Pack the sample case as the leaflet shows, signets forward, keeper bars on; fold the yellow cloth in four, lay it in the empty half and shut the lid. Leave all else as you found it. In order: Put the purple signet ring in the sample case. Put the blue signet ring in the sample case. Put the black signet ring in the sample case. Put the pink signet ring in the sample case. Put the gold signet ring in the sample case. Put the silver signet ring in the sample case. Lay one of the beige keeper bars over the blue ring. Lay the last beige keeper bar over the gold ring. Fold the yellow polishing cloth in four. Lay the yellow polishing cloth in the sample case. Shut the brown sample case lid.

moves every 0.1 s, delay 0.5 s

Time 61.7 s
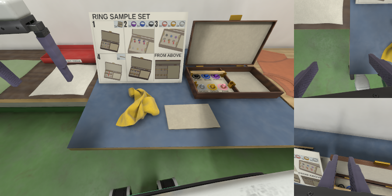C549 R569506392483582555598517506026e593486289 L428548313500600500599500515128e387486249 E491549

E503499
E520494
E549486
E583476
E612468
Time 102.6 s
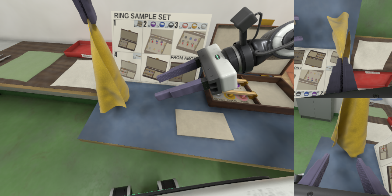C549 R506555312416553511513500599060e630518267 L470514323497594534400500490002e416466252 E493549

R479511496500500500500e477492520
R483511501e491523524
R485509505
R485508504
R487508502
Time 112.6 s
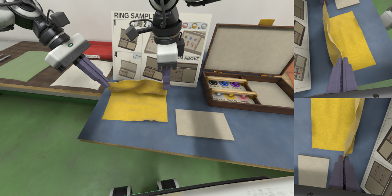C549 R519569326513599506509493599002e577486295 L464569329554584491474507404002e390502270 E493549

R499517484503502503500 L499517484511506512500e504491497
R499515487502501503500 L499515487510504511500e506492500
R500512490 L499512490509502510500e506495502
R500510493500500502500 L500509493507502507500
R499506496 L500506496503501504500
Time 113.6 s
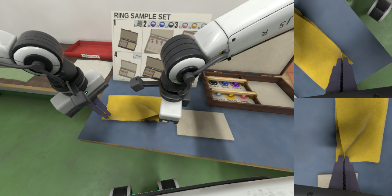C549 R518588306504598519518481596002e580483292 L462588309513598515436520426002e393492266 E493549

R500500500500500500500
hold
hold
hold
R500496497 L497496498
R500489491 L492490494
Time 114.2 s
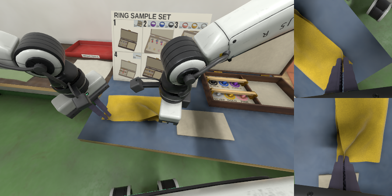C549 R518588306504598519519480596002e579483291 L462588309513598515436520426015e393492266 E493549

R499478489 L483482490499500501500
R498466491500501500500 L473474488497500502500
R497464496499505500500e506487485 L465469487496500503500
R494471501498511500500 L462468487495500504500
R488482506497519501500 L461467488495500505500
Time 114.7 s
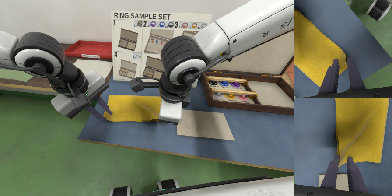C549 R518587306504598519519481596020e580483291 L462587308513598515436520426020e392492265 E493549

R482493511496527501500 L461467488495500505500e484509478
R476500515496535502500 L461467487495500505500e486511481
R472503517496541503500 L461469487495500504500e491506482
R470503518496544505500 L467473490495500504500
R469502519497545506500 L476480493496500503500
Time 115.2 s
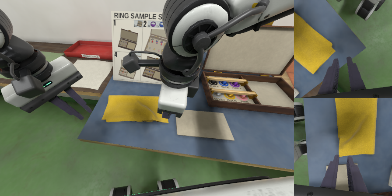C549 R516571303505598518527482594020e582477285 L447573302509599510435514425020e382492251 E493549

R471502519498542506500 L486488495
R474502517499537505500e477502501 L494494498499500502500
R480502513500528504500
R486501510501519503500
R492500506501511502500
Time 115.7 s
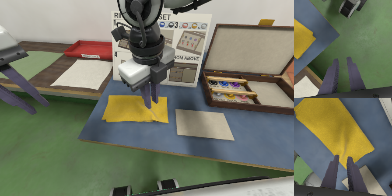C549 R503570311508600505582491557020e566477289 L427556296502600502434503425020e375496239 E493549

R496500502
hold
R501500500500500500500
hold
R500505500500500500540
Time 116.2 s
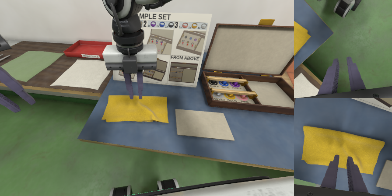C549 R490571319501600499600499498020e554478290 L423552295500600500434500425020e375496238 E493549

R500515500500499500500
R501524499
R501530499500499500500
R501529499500498500500
R501525499
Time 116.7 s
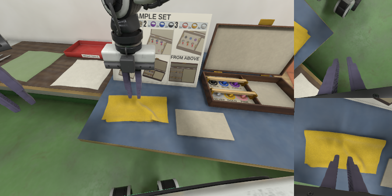C549 R489571319500600500600500494020e554478290 L423552295500600500434500425020e375496238 E493549

R500518500
R500513500
R500508500
R500504500
hold
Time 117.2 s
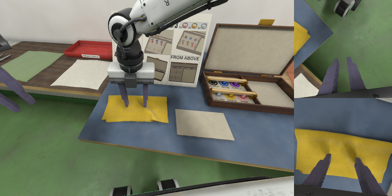C549 R490585319500600499600500497060e552483294 L423552295500600500434500425020e375496238 E493549

hold
R500503500500500500490
R500503500500500500490
R500503500500500500490
hold
R501503500500500500490
R501503500500500500490
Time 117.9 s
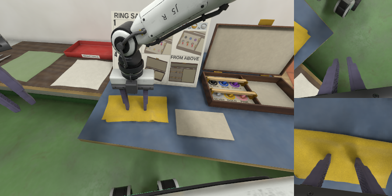C549 R490590319500600500600500497060e550485295 L423552295500600500434500425020e375496238 E493549

R501503500500500500490
hold
hold
R500503499499500500490
R500503499499500500490
R500503500500500500490
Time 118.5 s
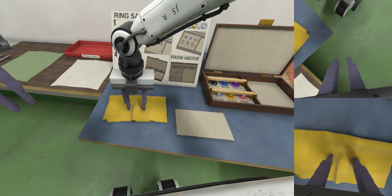C549 R490590319500600500600500497050e551485295 L423552295500600500434500425020e375496238 E493549

R500503500500500500490
R501503500500500500490
R501503500500500500490
R501503499500500500494
R501503499499500500494
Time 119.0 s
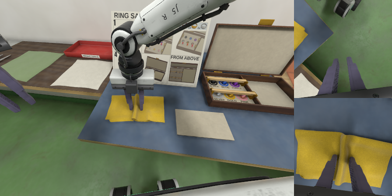C549 R490590319500600500600500497022e551485295 L423552295500600500434500425020e375496238 E493549

R500504500
hold
hold
hold
hold
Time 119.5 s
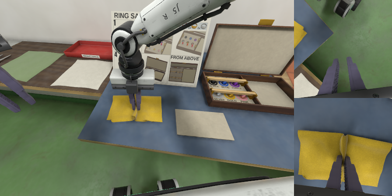C549 R490589319500600501600500497007e551485295 L423552295500600500434500425020e375496238 E493549

hold
R500504499500500500500
hold
hold
hold
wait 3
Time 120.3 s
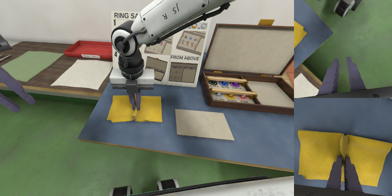C549 R490589319500600500600500497007e551485295 L423552295500600500434500425020e375496238 E493549

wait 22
R500496500
R500486500
R500473500500500500495
R500464500
R500461500e506485488
R500463500
R500471500
R500481500
R500491500
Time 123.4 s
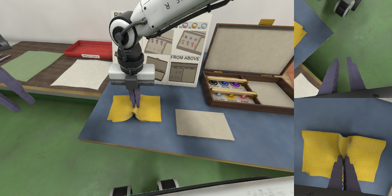C549 R490583319500600500600500497004e552482293 L423552295500600500434500425020e375496238 E493549

R500497500
hold
hold
hold
hold
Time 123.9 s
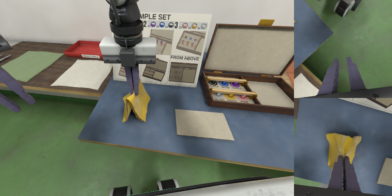C549 R490566319500600500600500497003e555477288 L423552295500600500434500425020e375496238 E493549

R500491500
R502480500
R509471502
R518468505500501500500
R531476509
R544487512499501500500
R551495514499502499500
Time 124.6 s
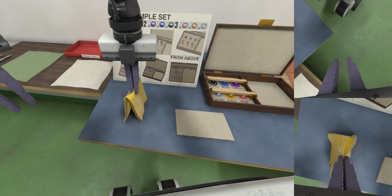C549 R490564319500600500600500497003e555476288 L423553295500600500434500425020e375496238 E493549

R554499514500502499500e543508498
R555500515500502499500e544511498
R555500515500502499500e543516498
R554501515500502499500e541519498
R554501515e537518495
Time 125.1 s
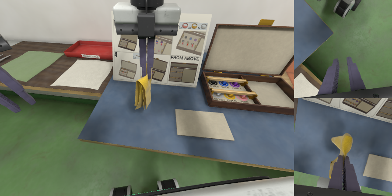C549 R503551323499600500600501496003e568474285 L423553295500600500434500425020e375496238 E493549

R554500515500502499500e535521495 L500500500
R555500515
R555500515500502499500
R554500515500502499500
R554500515500502500500
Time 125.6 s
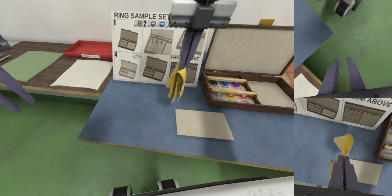C549 R533550331499600500600501492003e592481283 L423552295500600500434500425020e375496238 E493549

R554501514500502500500
R552505510501502502500
R549509505501501505500
R547513499501500508500
R544515496502500510500
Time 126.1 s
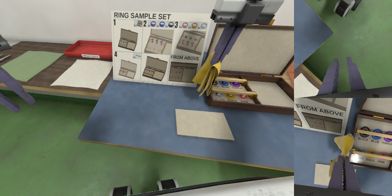C549 R563550339499600500599501489003e609491279 L423552295500600500434500425020e375496238 E493549

R543516495502500511500
R542517495502501512500
R541518494501501511500
R539518495501500510500
R536520495501500509500
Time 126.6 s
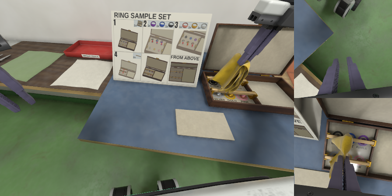C549 R594555342489599501599511487003e624505270 L423552295500600500434500425020e375496238 E493549

R533522495501500508500
R530522496501500506500
R527521497501500504500
R526520497501500502500
R525519497500500501500
